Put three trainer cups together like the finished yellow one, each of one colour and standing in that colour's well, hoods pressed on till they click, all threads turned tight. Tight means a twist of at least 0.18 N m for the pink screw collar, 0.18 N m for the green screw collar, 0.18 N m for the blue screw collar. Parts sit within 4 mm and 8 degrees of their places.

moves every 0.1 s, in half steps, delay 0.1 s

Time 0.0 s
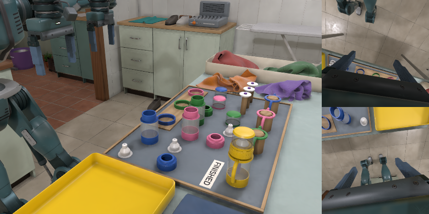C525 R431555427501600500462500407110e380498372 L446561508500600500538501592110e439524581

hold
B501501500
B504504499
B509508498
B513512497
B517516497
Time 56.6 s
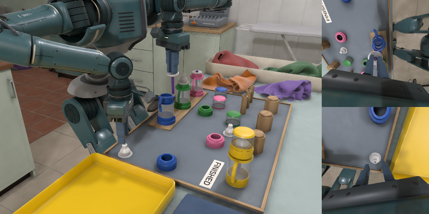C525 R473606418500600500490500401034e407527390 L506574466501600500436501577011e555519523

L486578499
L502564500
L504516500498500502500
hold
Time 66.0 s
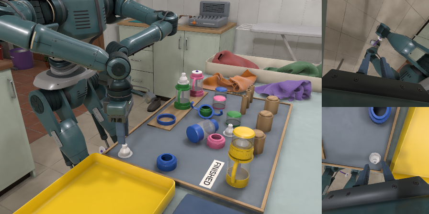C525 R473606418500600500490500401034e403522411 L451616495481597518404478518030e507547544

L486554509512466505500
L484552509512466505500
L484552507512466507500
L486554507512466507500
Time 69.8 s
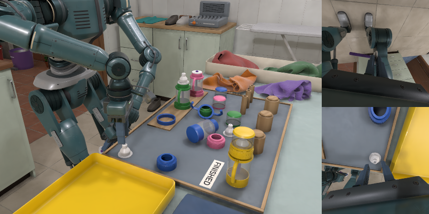C525 R473606418500600500490500401034e404522411 L437671500444583508446471421007e489585556

L506468498
L506456498
L508450500
L508452498
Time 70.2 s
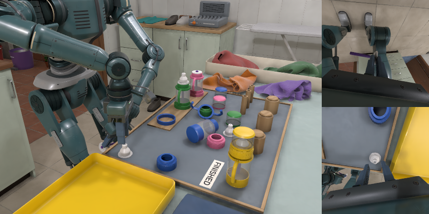C525 R473606418500600500490500401034e404522411 L439664500444583508446471421007e494581557

L506470500
hold
hold
hold
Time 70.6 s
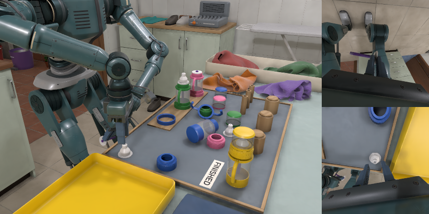C525 R473606418500600500490500401034e404522411 L440658500444583508446471421007e496579558

R500482500 L502478496498498498500
R498464500500502500500 L506452494498494496500
R490456500500514500500 L510426490498486490500
R482454497500526502500 L513406489499478486500
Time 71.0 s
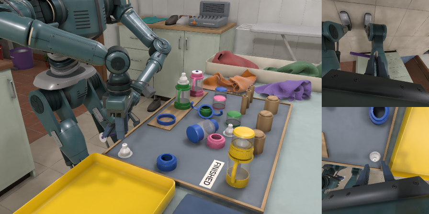C525 R472599418501600500485500401034e401520411 L441649499447585504449472418007e502574559

R472456495500532502500 L515398489497476484500
R466458495500536500500 L517394489497476486500
R464460494500536500500 L517394489497476486500
R464462494500536500500 L517394487497476484500e528432491
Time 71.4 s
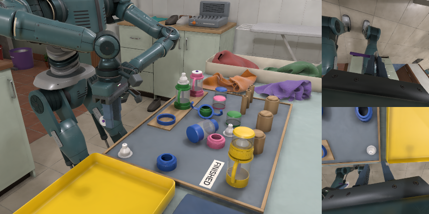C525 R465590417500600500460500408034e392518410 L444626496458591493462475411007e511560560

R462462494500536500500 L517394487499476484500e523430485
R462460494500536500500 L519396487499476484500e519432487
R462460494502536500500 L527398483497476484500e515432489
R464462494502536502500 L537400478497476484500e512430491
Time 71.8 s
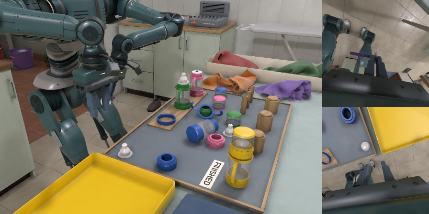C525 R457581416501600500437500423034e382517411 L449603493472595484476477406007e515545558

R464462494500536502500 L549408472499476486500
R464462494500534500500 L562418467499476486500
R462462494500534500500 L574432461497476484500
R464466494500534502500 L584446456497476484500
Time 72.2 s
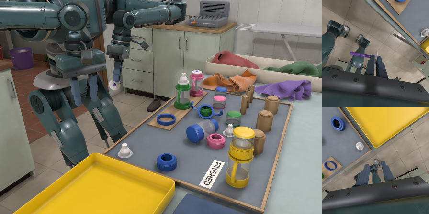C525 R449573414501600500418501442034e373519412 L462584486487597479491478403007e517532557

R472480495500526502500 L592460452497476484500
R480496497500518500500 L594472452497476484500
R490502500 L576482461496484490500
L553488472498494496500
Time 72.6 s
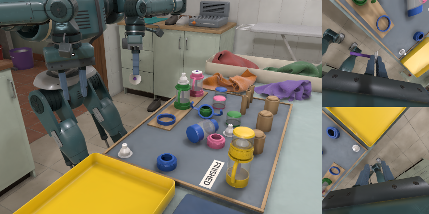C525 R444570413501600500411501455034e369521413 L481578477500597476504476403007e517526557

R500500500 L529494485
L508500496
hold
hold
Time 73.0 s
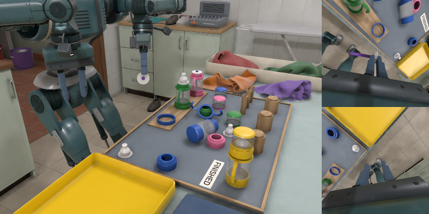C525 R444570413500600500411500455034e369521413 L485577475501597476504476403007e517526557

hold
L500500500
B502498500
B506494500
B513487500
B520480500
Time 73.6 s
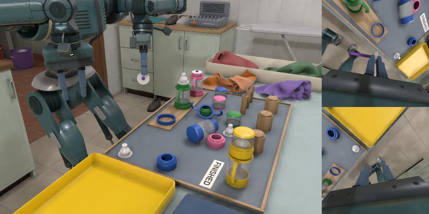C525 R445570411500600500411500455034e370521409 L485577473501597475504475403007e518526553

B526474500
B530470500
B533468500
B534467500
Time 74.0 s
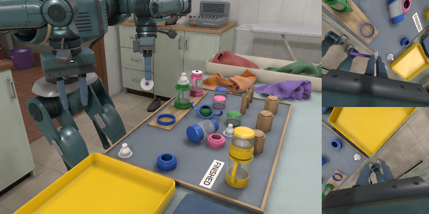C525 R449570395500600500411500455034e375521392 L490577457501597476504476403007e523526536

B534467500
B531469500
B528472499
B523477499
